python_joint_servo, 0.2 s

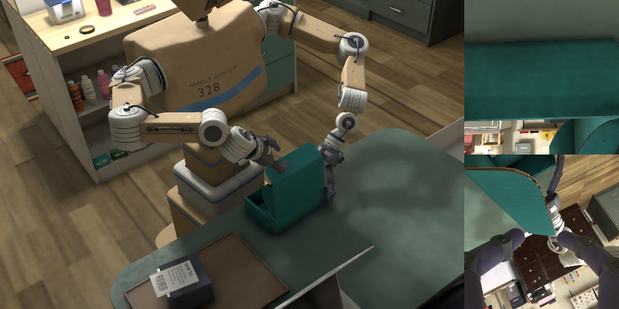R joints 108 36 -102 89 -44 42 12, 436 -87 258, -12 73 -67, -85 28 45, 31, tips 0 -25 145, 0 23 145. L joints 75 29 -98 83 -37 17 -40, 413 45 37, -5 -71 -70, 100 -7 0, 126, tips 0 95 132, 0 -94 134. Torso joints 411. Base. Camera 1242 -856 1196, -62 46 -64, 66 75 -9
right.servo_j([1.881, 0.625, -1.776, 1.558, -0.769, 0.727, 0.201])
right.gripper.move(0.031)
right.move_thumb(0.000, -0.025, 0.145)
right.move_index(0.000, 0.023, 0.145)
left.servo_j([1.308, 0.505, -1.707, 1.449, -0.649, 0.298, -0.700])
left.gripper.move(0.126)
left.move_thumb(0.000, 0.095, 0.132)
left.move_index(0.000, -0.094, 0.134)
torso.move(0.411)
base.move(0.000, 0.000, 0.000)

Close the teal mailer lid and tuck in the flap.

right.servo_j([1.796, 0.525, -1.803, 1.391, -0.716, 0.767, 0.123])
right.gripper.move(0.039)
right.move_thumb(0.000, -0.028, 0.146)
right.move_index(0.000, 0.028, 0.147)
left.servo_j([1.308, 0.507, -1.706, 1.454, -0.649, 0.296, -0.700])
left.move_thumb(0.000, 0.094, 0.132)
